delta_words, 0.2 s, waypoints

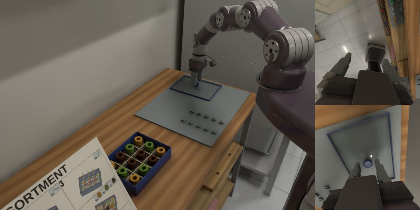R 203 677 1214, 0 100 1, 61 0 79, 44. L 203 459 178, 0 100 0, -40 0 91, 94. Base. Camera 727, 0 56 83, 100 0 0

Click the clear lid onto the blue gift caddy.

R down 13 tipaway 0 L right 0 B500500500
